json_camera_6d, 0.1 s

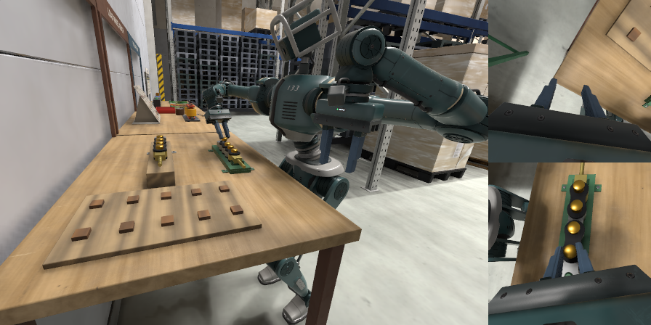R -88 -119 988, 31 93 -17, -80 16 -58, 25. L 191 -1 455, -4 94 34, -62 -29 73, 48. Base. Camera 307, 4 -94 -33
{"right": {"position": [-0.088, -0.119, 0.988], "rotation": [0.516, -0.318, -0.795, -0.797, 0.163, -0.582], "gripper": 0.025}, "left": {"position": [0.191, -0.001, 0.455], "rotation": [-0.782, 0.181, -0.597, -0.622, -0.293, 0.726], "gripper": 0.048}, "base": [0.000, 0.000, 0.000]}

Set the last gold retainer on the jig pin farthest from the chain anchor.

{"right": {"position": [-0.088, -0.112, 0.990], "rotation": [0.516, -0.318, -0.795, -0.797, 0.163, -0.582], "gripper": 0.000}, "left": {"position": [0.191, -0.001, 0.456], "rotation": [-0.782, 0.181, -0.597, -0.622, -0.293, 0.726], "gripper": 0.048}, "base": [0.000, 0.000, 0.000]}
